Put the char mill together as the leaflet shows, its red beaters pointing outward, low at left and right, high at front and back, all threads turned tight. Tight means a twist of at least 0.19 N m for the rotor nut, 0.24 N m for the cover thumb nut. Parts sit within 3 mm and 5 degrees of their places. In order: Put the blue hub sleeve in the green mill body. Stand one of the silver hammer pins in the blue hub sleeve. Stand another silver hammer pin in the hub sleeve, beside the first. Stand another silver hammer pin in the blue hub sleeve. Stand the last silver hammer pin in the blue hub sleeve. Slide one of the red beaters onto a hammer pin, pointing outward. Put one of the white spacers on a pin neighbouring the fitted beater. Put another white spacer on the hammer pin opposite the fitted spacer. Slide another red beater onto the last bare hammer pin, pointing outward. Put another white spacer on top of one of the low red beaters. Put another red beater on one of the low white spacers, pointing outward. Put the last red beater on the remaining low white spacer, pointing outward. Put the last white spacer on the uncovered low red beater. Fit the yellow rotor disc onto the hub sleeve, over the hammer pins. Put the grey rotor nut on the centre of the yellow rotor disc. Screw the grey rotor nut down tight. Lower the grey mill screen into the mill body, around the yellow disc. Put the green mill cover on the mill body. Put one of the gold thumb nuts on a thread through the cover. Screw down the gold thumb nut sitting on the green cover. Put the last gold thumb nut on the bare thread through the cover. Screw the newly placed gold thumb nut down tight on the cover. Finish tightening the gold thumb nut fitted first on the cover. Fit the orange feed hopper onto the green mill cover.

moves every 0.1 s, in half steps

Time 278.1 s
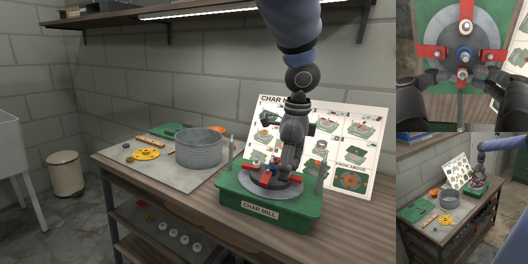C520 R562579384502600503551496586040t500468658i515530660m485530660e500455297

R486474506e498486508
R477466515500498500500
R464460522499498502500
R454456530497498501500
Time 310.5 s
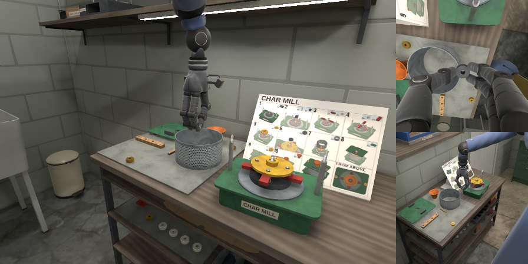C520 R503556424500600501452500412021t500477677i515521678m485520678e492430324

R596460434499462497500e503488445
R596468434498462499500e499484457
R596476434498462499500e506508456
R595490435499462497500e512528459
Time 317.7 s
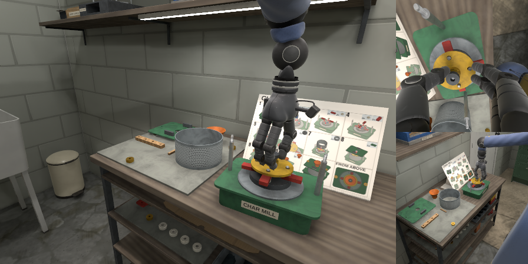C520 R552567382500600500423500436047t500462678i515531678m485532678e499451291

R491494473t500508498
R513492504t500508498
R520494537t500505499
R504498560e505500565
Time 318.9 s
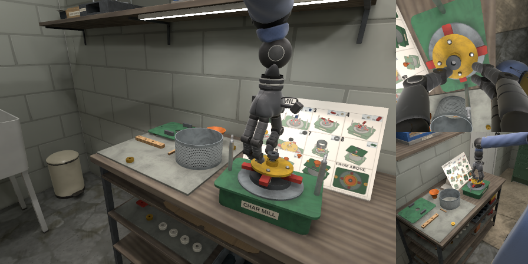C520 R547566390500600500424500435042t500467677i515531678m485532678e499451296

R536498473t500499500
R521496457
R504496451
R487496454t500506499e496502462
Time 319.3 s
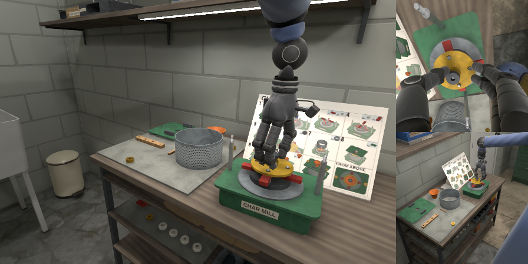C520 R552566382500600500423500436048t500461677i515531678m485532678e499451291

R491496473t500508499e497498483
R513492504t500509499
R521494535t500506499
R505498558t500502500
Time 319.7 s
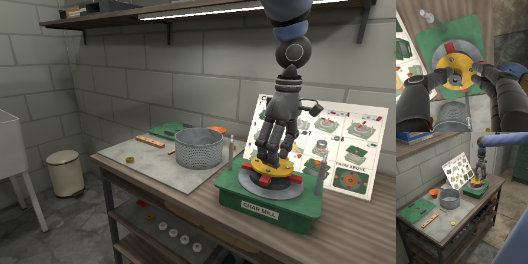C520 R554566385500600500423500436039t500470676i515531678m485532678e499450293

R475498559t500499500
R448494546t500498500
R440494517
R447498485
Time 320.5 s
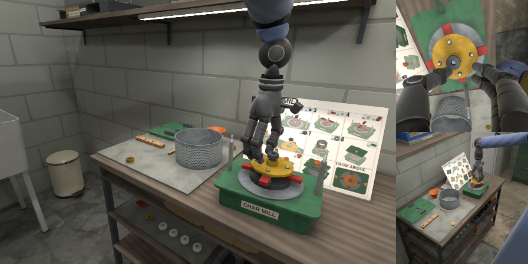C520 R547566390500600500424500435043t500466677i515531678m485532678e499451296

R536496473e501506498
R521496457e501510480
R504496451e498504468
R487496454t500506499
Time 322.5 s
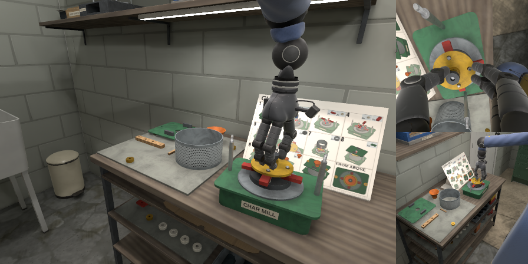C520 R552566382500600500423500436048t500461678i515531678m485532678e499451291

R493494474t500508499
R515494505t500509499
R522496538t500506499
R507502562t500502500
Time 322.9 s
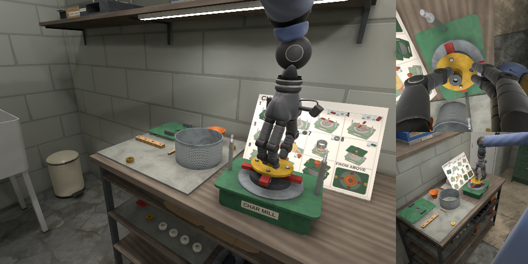C520 R554566385500600500423500436039t500470676i515531678m485532678e499451293

R495504555t500498500e504506555
R491500527e501500530
Rt500497500
hold
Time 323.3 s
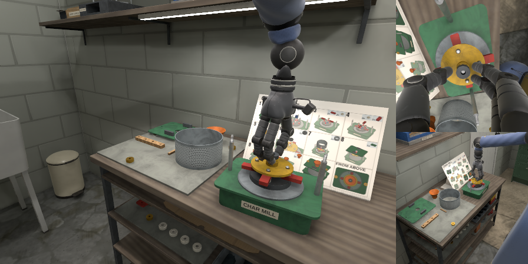C520 R554567390500600500423500436042t500467677i515531678m485532678e499451300

hold
hold
hold
R497496501
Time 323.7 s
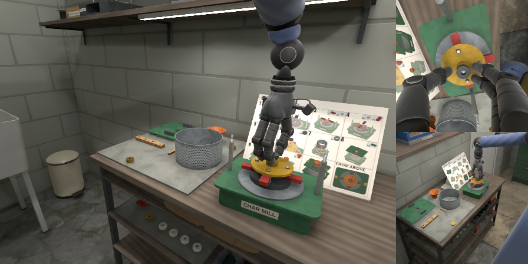C520 R554567390500600500423500436042t500467677i515531678m485532678e500451300

R481494506
R452490516
R439490510
R446494487
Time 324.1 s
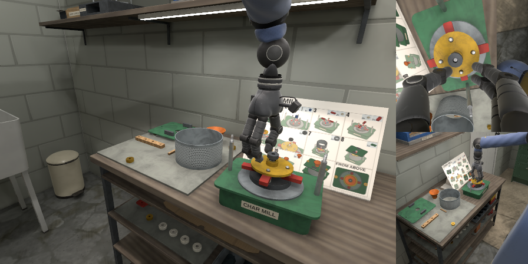C520 R545566392501600500423500436042t500467677i515531678m485532678e499450298

R475498479
R511498492
R535498502
R541498494
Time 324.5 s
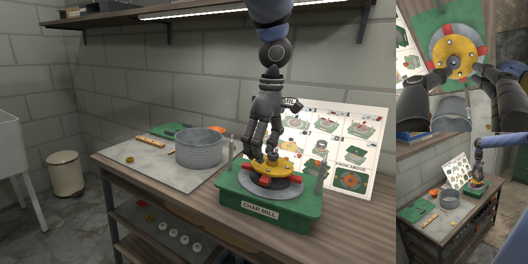C520 R548566390500600500424500435043t500466677i515531678m485532678e499451296

R536498473
R521498457
R504496451t500503500
R487496454t500506499
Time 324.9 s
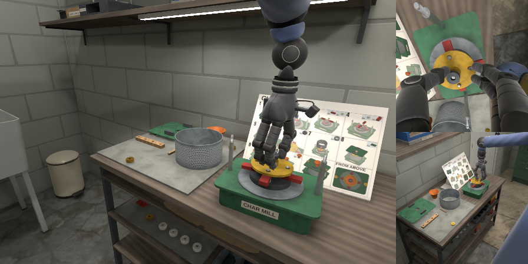C520 R552566382500600500423500436048t500461678i515531678m485532678e499451292

R493494474t500508499e498498486
R513492504t500509499
R520492537t500506499
R503498557t500502499
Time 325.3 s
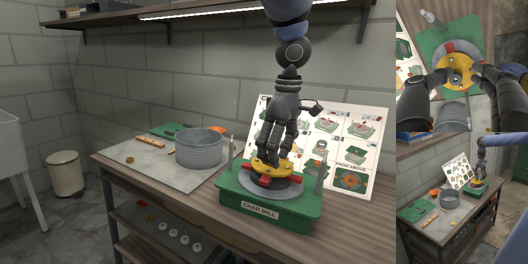C520 R554566385500600500423500436039t500470676i515531678m485532678e499451294

R475498559t500499500
R449496544t500498500
R440496517
R447498485t500498500
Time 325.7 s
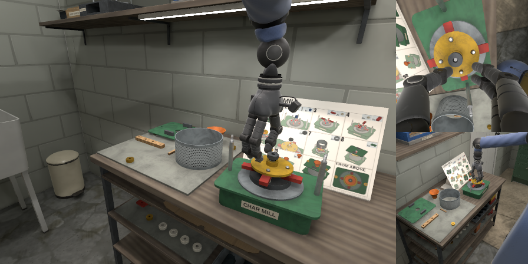C520 R545566392500600500423500436041t500468676i515531678m485532678e499451298

R476500477
R513498493
R535498502e501498525
R541498494e501500521
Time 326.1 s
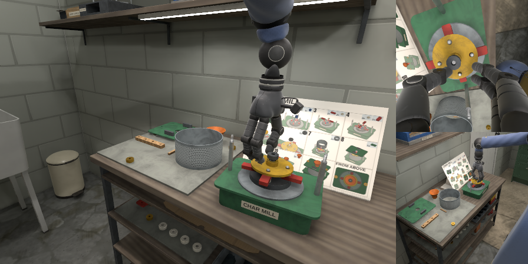C520 R548566390500600500424500435043t500466676i515531678m485532678e499450296

R536496473
R521496457t500501500
R504496451t500503500
R489496454t500506500
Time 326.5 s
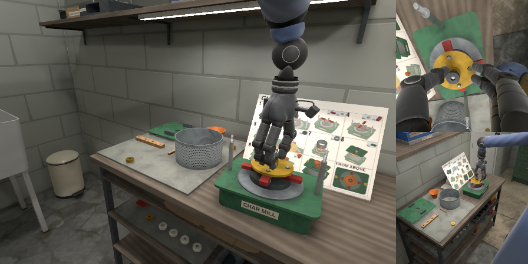C520 R552567382500600500423500436048t500461678i515531678m485532678e499451292

R493494474t500508499
R513492504t500509499
R520494537t500506499
R504496560t500502499
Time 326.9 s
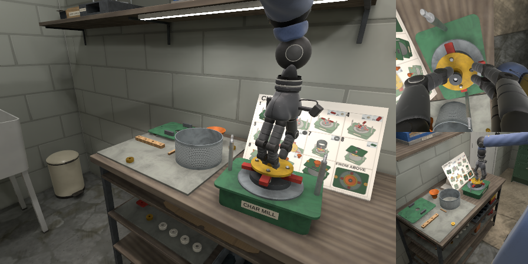C520 R554566385500600500423500436039t500470677i515531678m485532678e499451293

R475496559t500499500
R447496543t500498500e501500521
R439496514t500497500e500500496
R449498486t500498500e498500472
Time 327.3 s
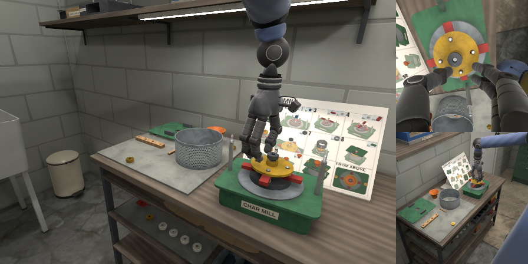C520 R545566392500600500423500436041t500468676i515531678m485532678e499450298

R478500478e500506478
R513498493
R535498502
R541498494
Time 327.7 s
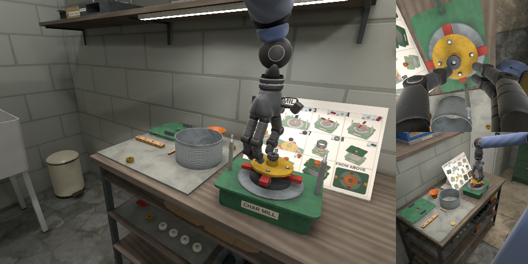C520 R548566390500600500424500435042t500467677i515531678m485532678e499450297

R536498473
R521496457
R504496451
R487496454t500506499
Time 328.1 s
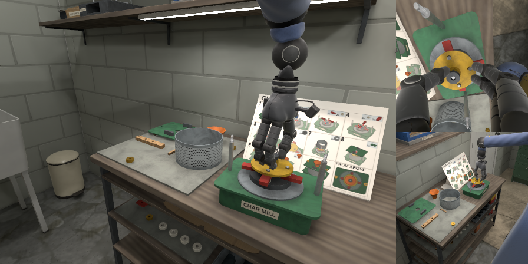C520 R552567382500600500423500436048t500461677i515531678m485532678e499451292

R493494474t500508499
R515492505t500509499
R522494538
R505500561t500501500e505502570
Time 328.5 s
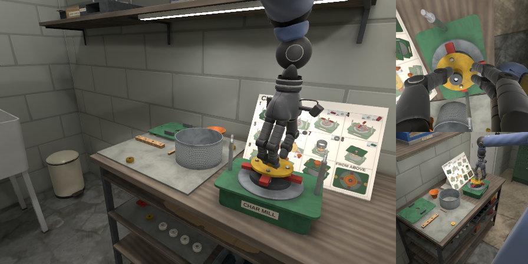C520 R555566385500600500423500436039t500470676i515531678m485532678e499451294

R493502555t500498500
R493498528
Rt500498500
hold
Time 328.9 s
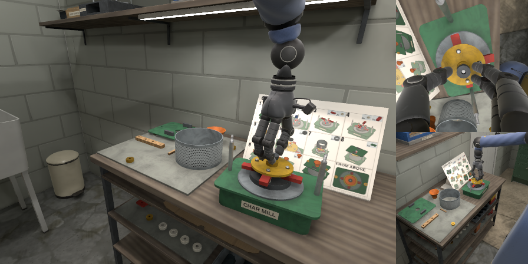C520 R554567390500600500423500436042t500467677i515531678m485532678e500451300

hold
hold
hold
hold
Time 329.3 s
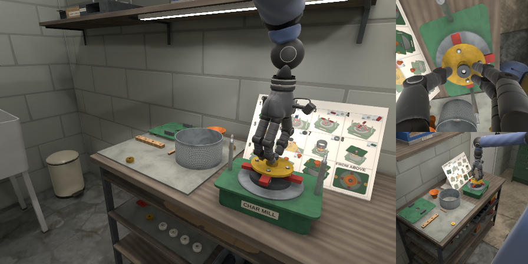C520 R554567391500600500423500436042t500467677i515531678m485532678e500451300

R466494510
R437490518
R437492500
R459498479
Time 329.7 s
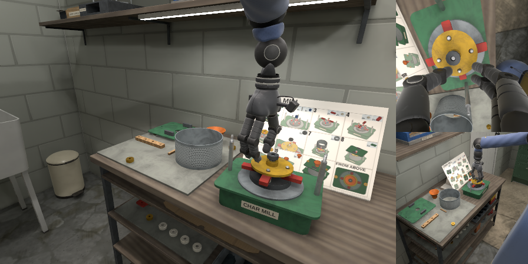C520 R544566391501600500423500436042t500467677i515531678m485532678e499450297

R496500482
R526498497
R538498499
R539498484
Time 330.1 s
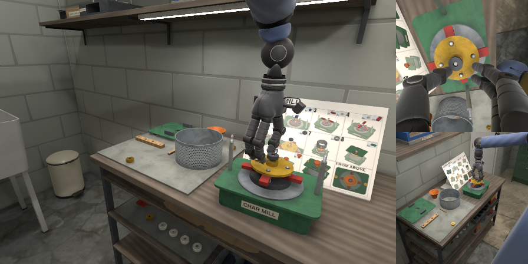C520 R549566390500600500424500435043t500466677i515531678m485532678e499451297

R529498465
R512496453e498502472
R495496451e497500465
R487496460t500506499e497502470
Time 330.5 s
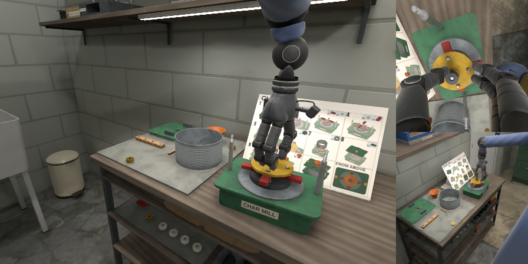C520 R552566381500600500423500436048t500461678i515531678m485532678e499451291

R502496487t500508499
R521494520t500508499
R514498552t500505499
R497502564t500501500
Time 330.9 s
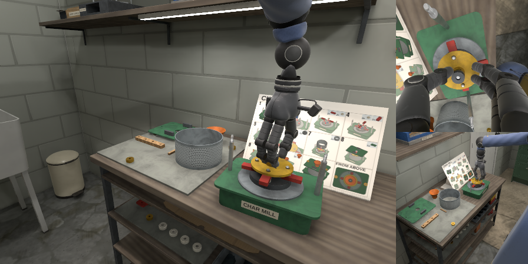C520 R554567387499600500423500436039t500470676i515531678m485532678e499451295

R492500543t500498500
hold
hold
R496496498t500499500
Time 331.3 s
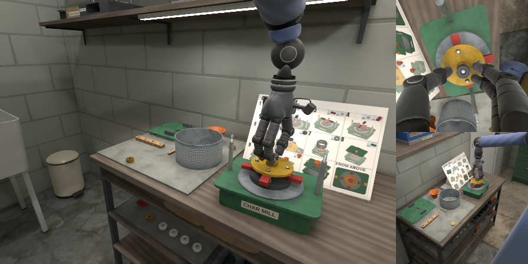C520 R554567390500600500423500436042t500467676i515531678m485532678e500451300

hold
hold
hold
hold
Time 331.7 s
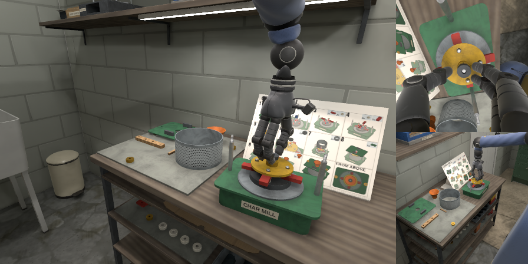C520 R554567391500600500423500436042t500467676i515531678m485532678e500451300

hold
hold
R496496498
hold
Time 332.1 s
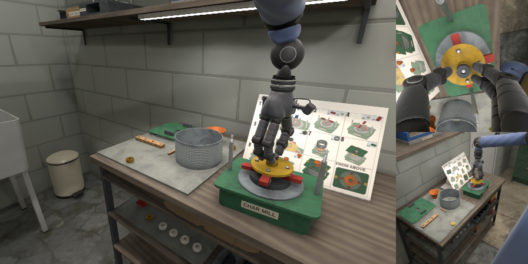C520 R554567390500600500423500436042t500467676i515531678m485532678e500451300

hold
hold
R466492510
R438490516
R438494498
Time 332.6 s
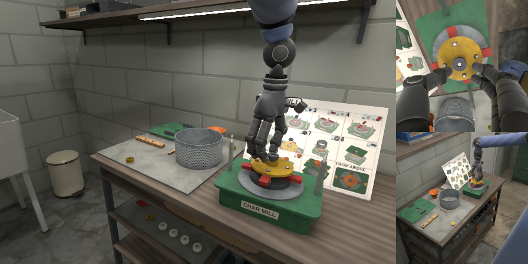C520 R548566392500600500423500436042t500467676i515531678m485532678e500451298

R460498478e498500472
R496500482
R525498499
R539498497
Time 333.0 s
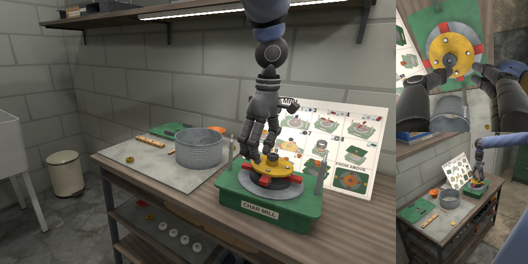C520 R545566390500600500424500435041t500468676i515531678m485532678e499451296

R542498483
R531498464
R515498452
R495496451
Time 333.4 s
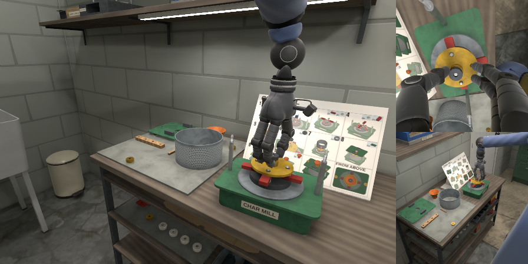C520 R552567384500600500424500436047t500462677i515531678m485532678e499451293

R486496462t500507499
R501494489t500508499
R521492520t500507499
R517498551t500502500
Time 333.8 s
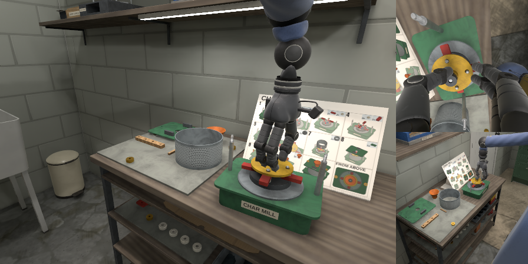C520 R554566381500600500423500436040t500469676i515531678m485532678e499451291

R499502564t500499500e505502567
R492502543t500498500
R494496513t500498500
hold
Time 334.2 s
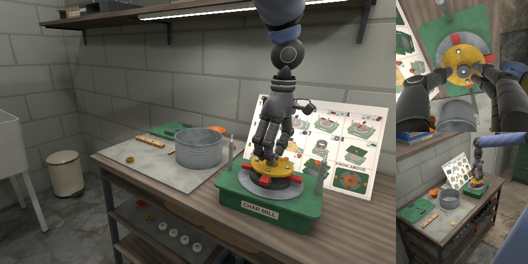C520 R554567390500600500423499436041t500468676i515531678m485532678e500451300

hold
hold
hold
hold
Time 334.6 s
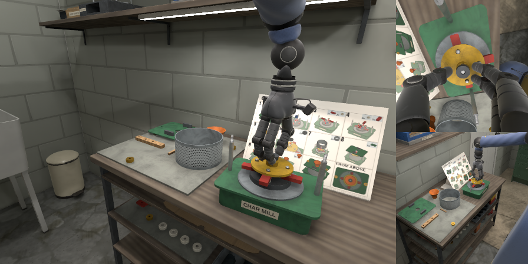C520 R554567390500600500423500436042t500467676i515531678m485532678e500451300

hold
R497496501
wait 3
Rt500505500i500494500m500495500
hold
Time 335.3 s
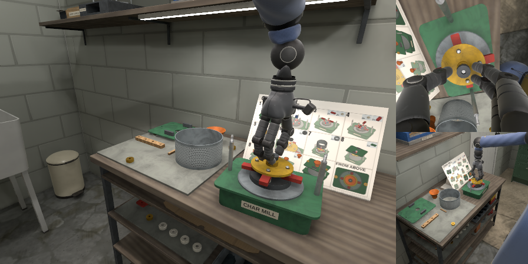C520 R554567390500600500423500436040t500468676i515530678m485531678e500451300

Rt500505500i500494500m500495500
Rt500505500i500494500m500495500
Rt500505500i500494500m500495500
Rt500505500i500499499m500495500
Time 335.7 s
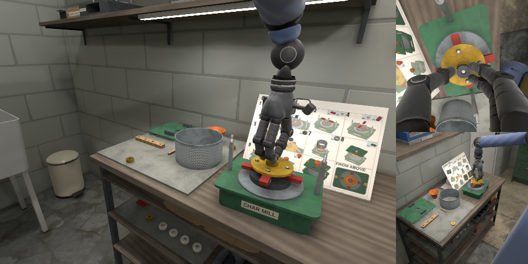C520 R554567390500600500423500436027t500475676i515524679m485525678e500451300

Rt500505500i500500499m500495500
Rt500499500m500495500
Rt500504499i500495499m500496499
Rt500515494i500486496m500488496
Rt500522491i500482494m500485494
Rt500520491m500485494
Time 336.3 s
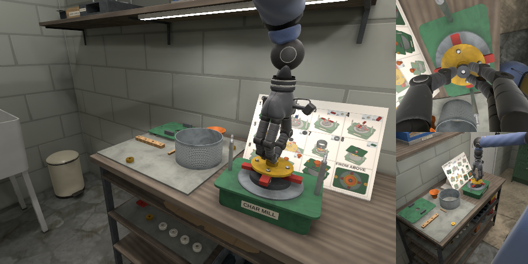C520 R554567390500600500423500436020t500479676i515522678m485521678e500451300

Rt500521491i500483494m500484494
Ri500482494
R496494500501520498500t500521491m500483494
R496494498501558498500i500481493
R496496498500584500500t500522490m500483493
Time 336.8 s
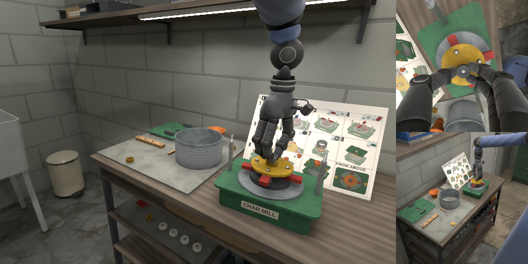C520 R554567390500600500412500452019t500479676i515522678m485520678e500453299

R496496498500592500500t500523490i500481493m500483493e504524504
R496496498502592501500t500526488i500479492m500481492
R496494498502594501500t500528487i500477491m500480492
R495494497500594500500m500481492e503522504
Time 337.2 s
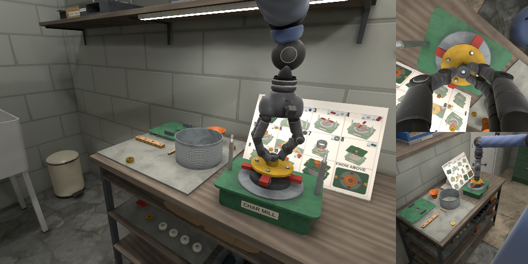C520 R554567389500600500402500519019t500479676i515520678m485520677e501457297

R495496502500594500500i500479491m500478491
R496496504500594500500i500482492m500476490
R498494508503594499500i500486494m500473489
R499496506503594499500e502508505
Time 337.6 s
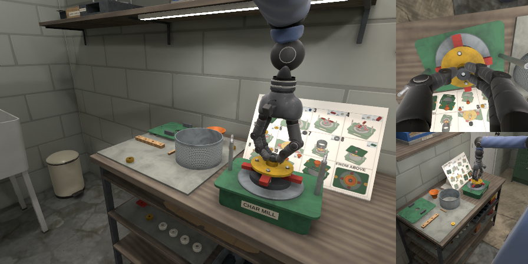C520 R553567388500600500437500578017t500479676i515514676m485524678e501462296

R501494507501592498500i500485494m500475491e500490513
R504494509500590500500
R506494510503592499500e503512513
R507492508503594499500e502510505
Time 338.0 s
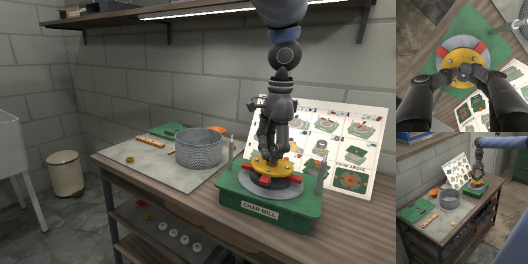C520 R552568389500600499500501600011t500481675i515503672m485526678e501462296

R510490507503592499500i500497497m500473490e500492509
R511490505501576498500e499488511
R510492503501542498500i500503501
hold
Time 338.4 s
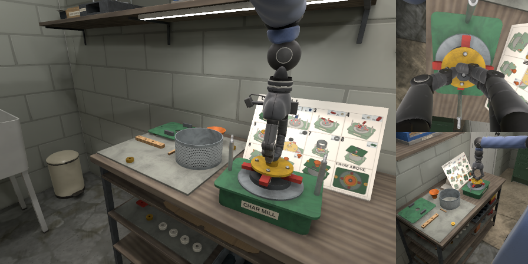C520 R552567389500600500549500587007t500481675i515496667m485525679e501460296

R508492502
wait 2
Rt500516493i500503502m500483495
Rt500503499i500501500m500497499
Rt500499500m500501500
Rt500498500i500503501m500503500
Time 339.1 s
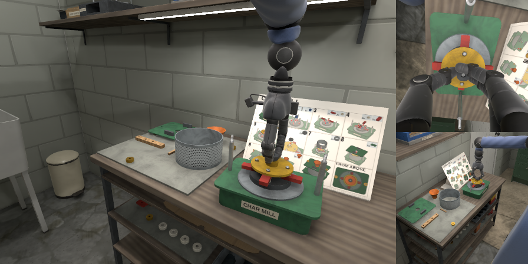C520 R552567390500600500550500587009t500479676i515495667m485526679e501460296

Rt500498500i500506501m500504500
Rt500495500i500515504m500506500
Rt500492500i500530509m500503499
Ri500539512m500499499
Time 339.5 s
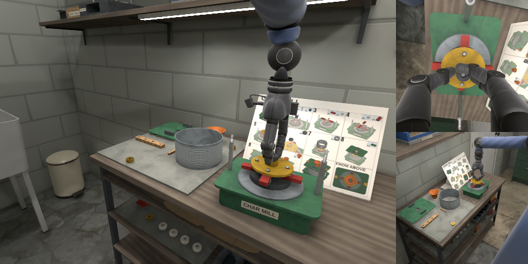C520 R552568389500600500550500587018t500473676i515497665m485531679e501461296

Rt500497500i500546513
Ri500549513
Ri500552512m500498500
Ri500525504
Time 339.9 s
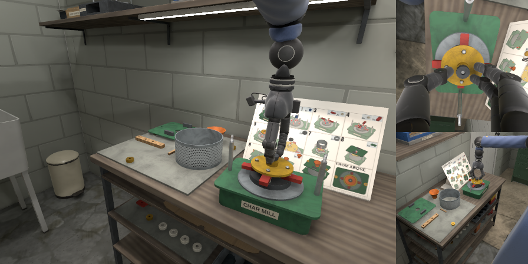C520 R553567389500600500550500587044t500470676i515543679m485529678e501460296

Ri500491500
Ri500480499
Ri500482498
hold
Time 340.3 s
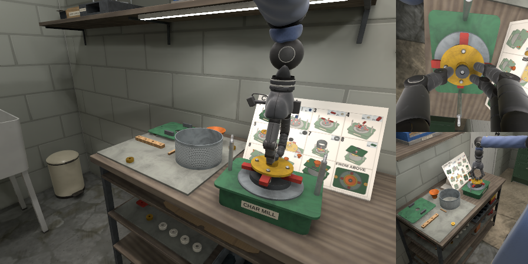C520 R553567389501600500550499587038t500470676i515533679m485529678e501460296

Ri500496499
hold
hold
Rt500504500i500495500m500495500
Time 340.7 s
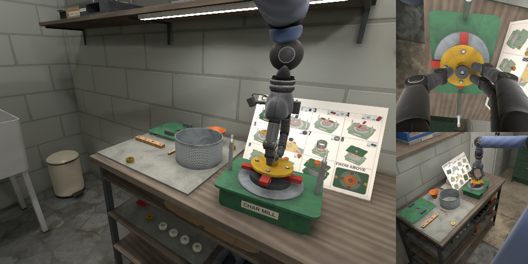C520 R553567390500600500550500587036t500470676i515529678m485529678e501460296

hold
Rt500504500i500495500m500495500
Rt500504500i500495500m500495500
Rt500504500i500495500m500495500
